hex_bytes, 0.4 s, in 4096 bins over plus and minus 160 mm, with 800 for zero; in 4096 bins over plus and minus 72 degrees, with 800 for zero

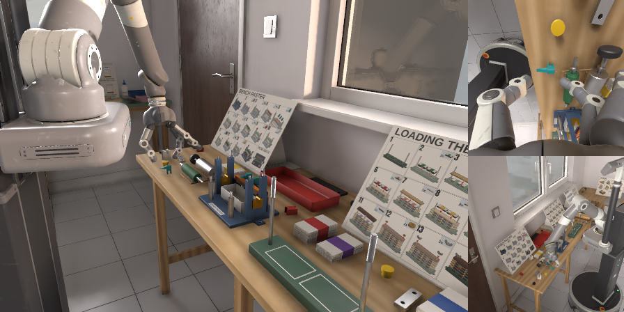R -245 388 1146, 12 98 -17, 92 -4 40, 53, tips 0 -39 176, 30 124 157, 0 37 178, -30 124 157. Base. Camera 463, 0 32 95, 100 -2 0

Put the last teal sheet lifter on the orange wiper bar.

84E7F891B7FD8007F2A6F800800800800800800800800800800800800800800800
